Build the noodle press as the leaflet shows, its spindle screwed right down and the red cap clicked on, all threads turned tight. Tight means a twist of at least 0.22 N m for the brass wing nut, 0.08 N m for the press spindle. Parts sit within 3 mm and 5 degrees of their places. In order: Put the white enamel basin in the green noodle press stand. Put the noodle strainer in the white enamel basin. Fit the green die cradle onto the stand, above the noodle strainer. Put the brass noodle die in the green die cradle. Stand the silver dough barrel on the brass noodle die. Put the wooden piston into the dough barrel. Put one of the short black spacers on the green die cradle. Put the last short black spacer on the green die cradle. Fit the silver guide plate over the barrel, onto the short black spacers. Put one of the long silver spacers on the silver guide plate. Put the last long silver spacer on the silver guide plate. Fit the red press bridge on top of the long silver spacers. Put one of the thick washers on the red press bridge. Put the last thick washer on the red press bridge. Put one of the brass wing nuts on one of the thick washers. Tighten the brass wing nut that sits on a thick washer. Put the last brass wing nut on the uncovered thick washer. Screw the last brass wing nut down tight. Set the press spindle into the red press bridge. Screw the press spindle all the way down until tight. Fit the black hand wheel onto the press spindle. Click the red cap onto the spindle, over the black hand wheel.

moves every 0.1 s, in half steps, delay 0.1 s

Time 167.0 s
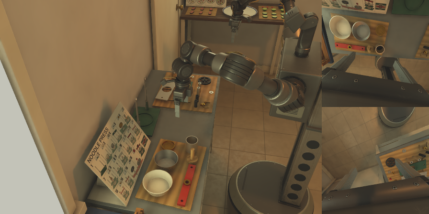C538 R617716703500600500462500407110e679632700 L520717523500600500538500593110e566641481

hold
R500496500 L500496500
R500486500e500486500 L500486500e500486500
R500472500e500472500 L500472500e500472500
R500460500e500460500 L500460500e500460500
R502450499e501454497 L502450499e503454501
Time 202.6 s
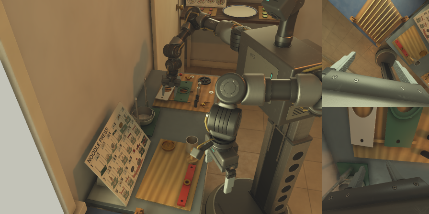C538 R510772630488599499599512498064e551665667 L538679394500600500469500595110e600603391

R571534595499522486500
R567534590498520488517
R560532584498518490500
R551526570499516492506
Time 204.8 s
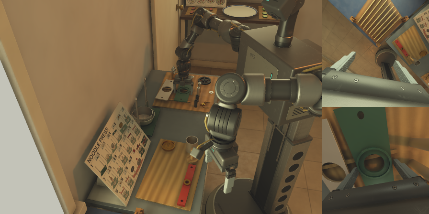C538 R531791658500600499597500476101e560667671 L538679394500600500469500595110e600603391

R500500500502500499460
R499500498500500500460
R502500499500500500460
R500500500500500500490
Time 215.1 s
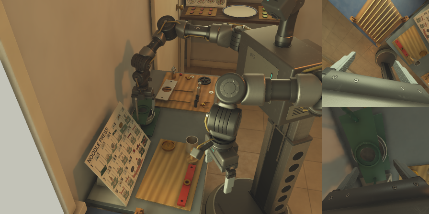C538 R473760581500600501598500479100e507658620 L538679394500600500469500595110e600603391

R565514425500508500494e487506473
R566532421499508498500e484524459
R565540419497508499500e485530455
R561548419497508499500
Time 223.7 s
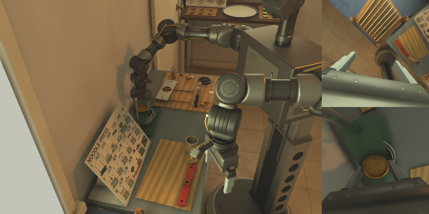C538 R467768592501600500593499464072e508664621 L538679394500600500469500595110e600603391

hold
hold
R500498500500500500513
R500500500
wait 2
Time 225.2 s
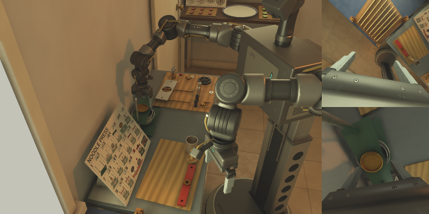C538 R471758588500600500593500464085e509658625 L538679394500600500469500595110e600603391

R573492433e495492491
R581508426e489502478
R586520424e484512470
R587524421e479520457
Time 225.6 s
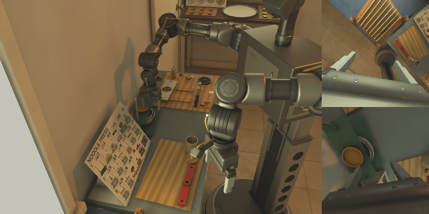C538 R483757576500600500593500464082e508657623 L538679394500600500469500595110e600603391

R585522422
R586524424500500500497
R587524421
R587524421
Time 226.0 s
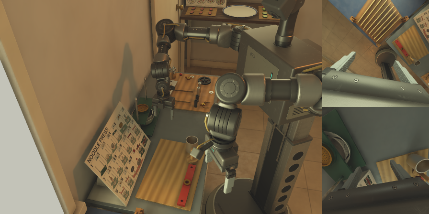C538 R501762561500600500593500464082e504661612 L538679394500600500469500595110e600603391

R587522421e482530410
R587522421e486530403
R581520426e491528400
R576518430e497530405
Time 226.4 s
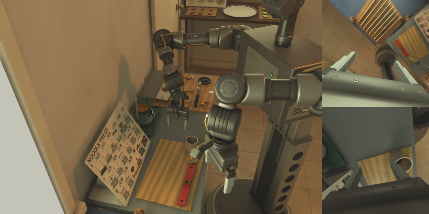C538 R520767543500600500593501464079e500669589 L538679394500600500469500595110e600603391

R563516441e503528415
R550514453e506524431
R533510468e504516455
R521506481e503508473
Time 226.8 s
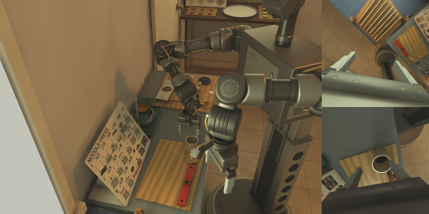C538 R532770531500600500593501464079e501674575 L538679394500600500469500595110e600603391

R510502492e501500487
hold
hold
hold
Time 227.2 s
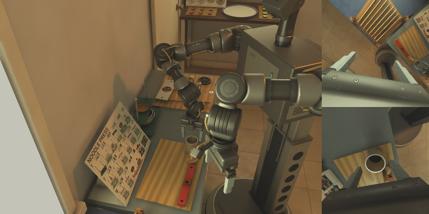C538 R534771530500600500593500464079e501674573 L538679394500600500469500595110e600603391

hold
R500520500
R500540500
R500550500
R498544501
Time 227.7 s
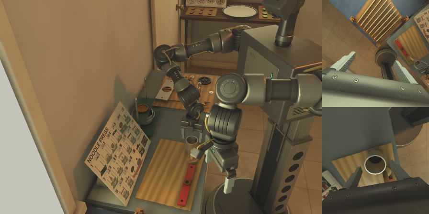C538 R534776530500600500593500464079e502679573 L538679394500600500469500595110e600603391

R500528500
hold
hold
hold
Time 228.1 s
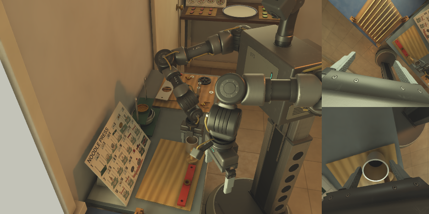C538 R533781530500600500593500464079e503682573 L538679394500600500469500595110e600603391

R500500500500500500460
R498500501500500500460
R501500502500500500460
R501500502500500500460
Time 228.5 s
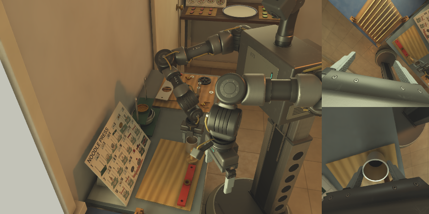C538 R533781530500600500593500464063e503682573 L538679394500600500469500595110e600603391

R500498500500500500490
R500498500500500500490
R500500500500500500490
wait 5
R500494500
R500488500
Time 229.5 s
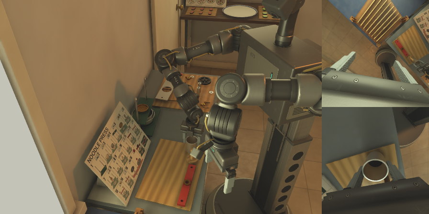C538 R533781530500600500593500464063e503682573 L538679394500600500469500595110e600603391

R494476507
R484466515
R468456528
R456452541
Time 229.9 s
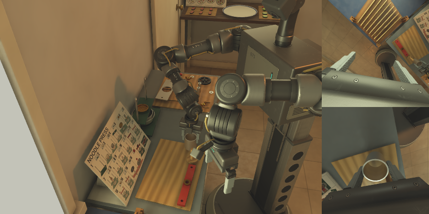C538 R530774532500600500593500464063e502677578 L538679394500600500469500595110e600603391

R439450554e489440577
R428454562
R420456570
R421460572
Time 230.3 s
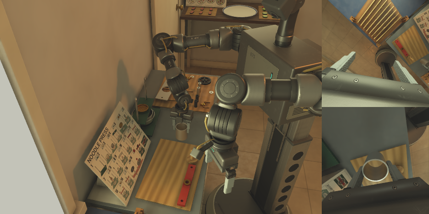C538 R519766542500600500593500464063e500668590 L538679394500600500469500595110e600603391

R417462573
R417466573
R417468573e519464572
R416468576e521466565
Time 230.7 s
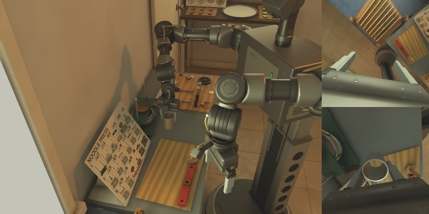C538 R500758559500600500593500464063e504659612 L538679394500600500469500595110e600603391

R418470575e521470559
R418474577e520478550
R418478577
R418484577
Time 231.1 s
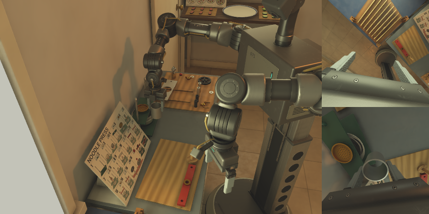C538 R484753575500600500593500464063e508654622 L538679394500600500469500595110e600602391

R425490572
R433496565
R446502555
R460504541
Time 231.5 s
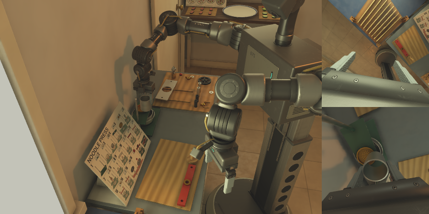C538 R471752587500600500593500464063e510654625 L538679394500600500469500595110e600602391

R475504525
R488504513
hold
hold
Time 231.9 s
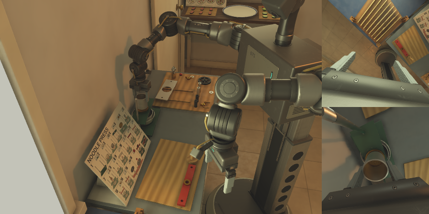C538 R467753592500600500593500464063e510655625 L538679394500600500469500595110e600602391

hold
R500498500
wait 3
R499502498
R499504498
R497508499
R498510501
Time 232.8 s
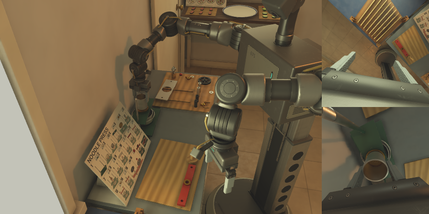C538 R467753591500600500593500464063e509656624 L538679394500600500469500595110e600602391

R500512500
R502512499
R502510499
R503510501
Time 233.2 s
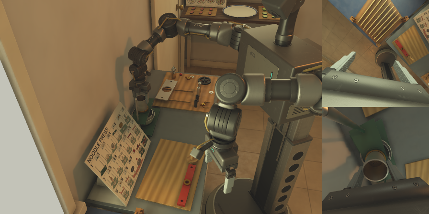C538 R467756591500600500593500464063e509657624 L538679394500600500469500595110e600602391

R503512501
R502512499
hold
R500498500
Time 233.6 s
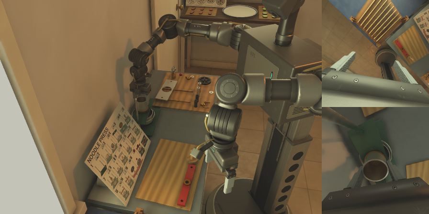C538 R467758591500600500593500464063e509658624 L538679394500600500469500595110e600602391

hold
hold
hold
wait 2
R500500500500500500513
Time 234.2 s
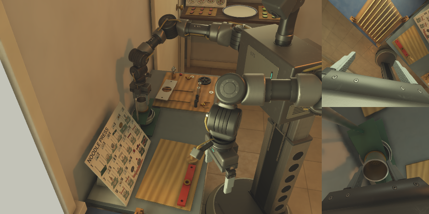C538 R467758591500600500593500464063e509658624 L538679394500600500469500595110e600602391

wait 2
R500500500
hold
R500496500
R500490500
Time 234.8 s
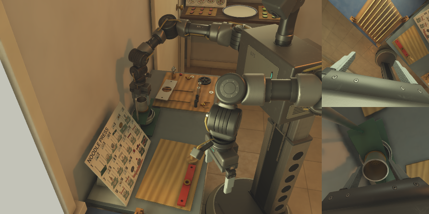C538 R467758591500600500593500464076e509658624 L538679394500600500469500595110e600602391

R500476500
R502460499
R507444495
R512434487
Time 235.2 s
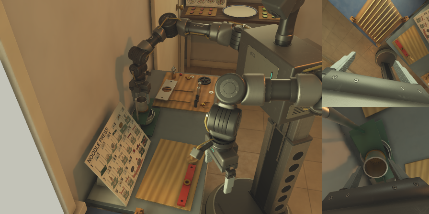C538 R467752591500600500593500464076e510654625 L538679394500600500469500595110e600602391

R524440474500500500500
R537452458500500500497
R550478442
R560502427e489496478
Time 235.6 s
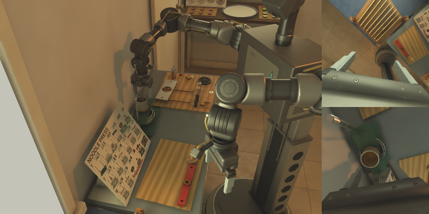C538 R472741585499600500593501464073e511650626 L538679394500600500469500595110e600602391

R569522418499500498496e484508470
R572532414500500500490e480516459
R574536413e477522451
R574536413499500498494e476526443
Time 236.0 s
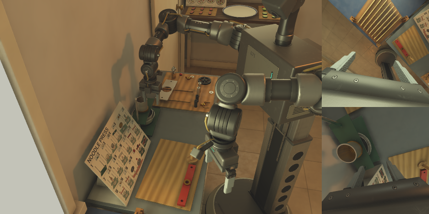C538 R486746569499600501593501464063e507652618 L538679394500600500469500595110e600602391

R575536411e475526430
R574536413499500498494
R573532412
R573532412500500500494
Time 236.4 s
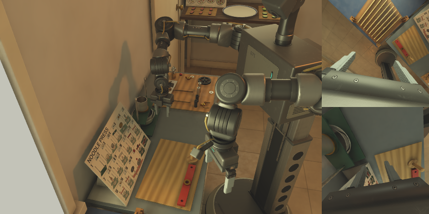C538 R500753551500600500593500464051e502658603 L538679394500600500469500595110e600602390

R573530412
R571530412498500501495e492530402
R573530412e498528396
R573530412499500498495
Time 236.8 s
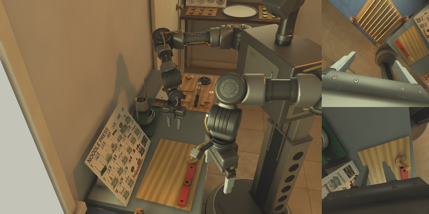C538 R514759533499600500593501464040e500664583 L538679394500600500469500595110e600602391

R570530415
R562530422
R551526437
R541520452
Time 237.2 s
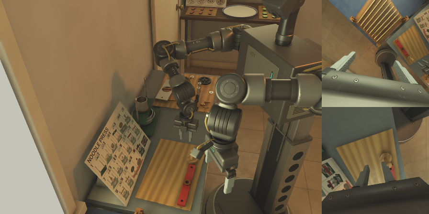C538 R528765517500600500593500464035e503672563 L538679394500600500469500595110e600602391

R526514468
R514508482
R505504492
hold
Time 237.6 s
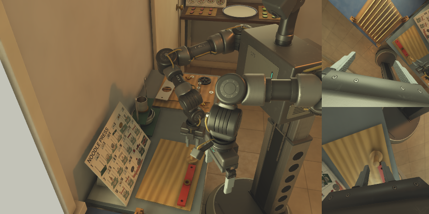C538 R533768511500600500593500464035e505674558 L538679394500600500469500595110e600602391

hold
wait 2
R501512502
R501526502
R501534502
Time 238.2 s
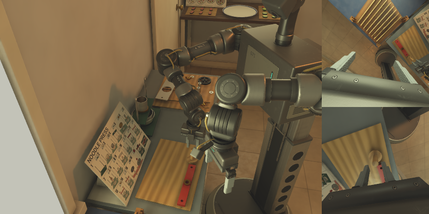C538 R533770510500600500593500464035e505676558 L538679394500600500469500595110e600602391

R500532500e505518496
R500520500
hold
hold
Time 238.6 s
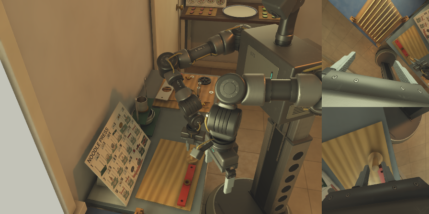C538 R533775510500600500593500464035e506679557 L538679394500600500469500595110e600602391

R502500499500498500465
hold
R500500500
hold
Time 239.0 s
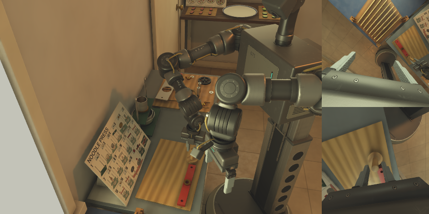C538 R533775510500600500594500465035e506679557 L538679394500600500469500595110e600602391

hold
hold
hold
hold
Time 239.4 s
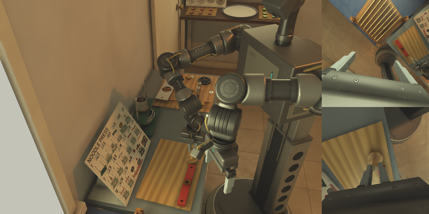C538 R533775510500600500594500465019e506679557 L538679394500600500469500595110e600602391

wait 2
R501494502
R497488503
R491476510
R482464520
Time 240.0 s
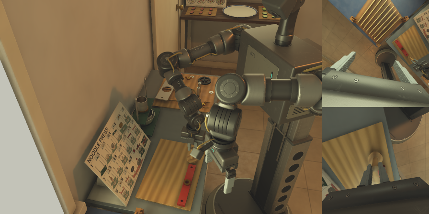C538 R532773511500600500593500465019e505677558 L538679394500600500469500595110e600602391

R469452536
R457444551
R446440566
R439440575e482440597
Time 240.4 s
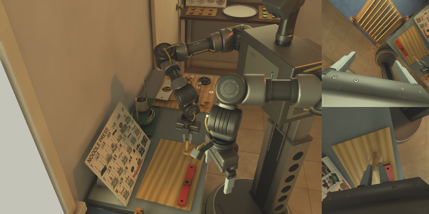C538 R524762520500600500594500465019e501668570 L538679394500600500469500595110e600602391

R433442582e489440603
R431444582e495444603
R431448582e503452602
R429450583e509456601
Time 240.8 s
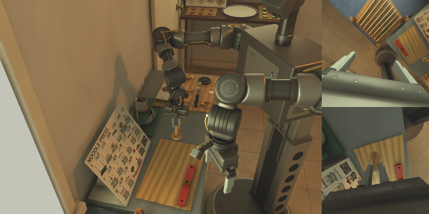C538 R511751537500600500594500465019e500657591 L538679394500600500469500595110e600602391

R428450586e516458597
R431452587e521450586
R431454587e524444579
R428456586e526454572
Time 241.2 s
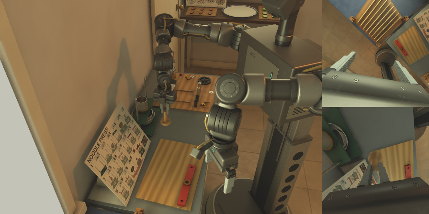C538 R499742552500600500594500465019e503650605 L538679394500600500469500595110e600602391

R428460586e526472567
R427462588e526480563
R428468590e525484553
R428474590e522484541
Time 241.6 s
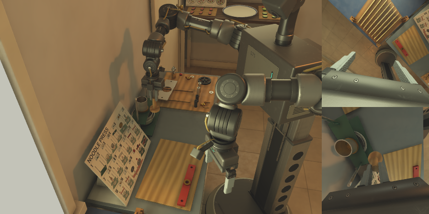C538 R482733572501600500594499465019e509642622 L538679394500600500469500595110e600602390

R432482584
R439490575
R450498560
R462504545
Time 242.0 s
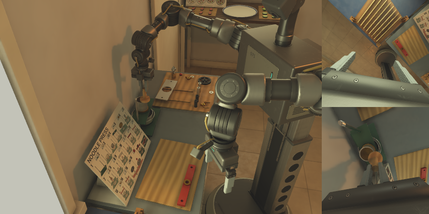C538 R470731588501600499593499465019e512642627 L538679394500600500469500595110e600602391

R477506528
R489506515
hold
hold
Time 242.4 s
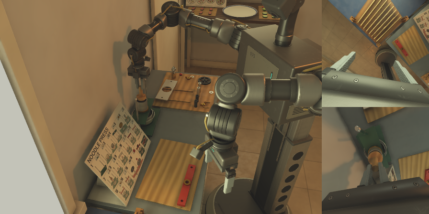C538 R467732592500600500593500465019e512643627 L538679394500600500469500595110e600602391

hold
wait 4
R500502500
R500506500
R500508500
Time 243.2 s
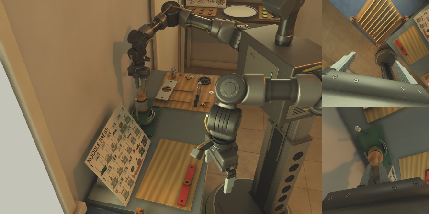C538 R467733592500600500593500464019e512643627 L538679394500600500469500595110e600602391

R500510500
R500512500
R502512499
R502512499
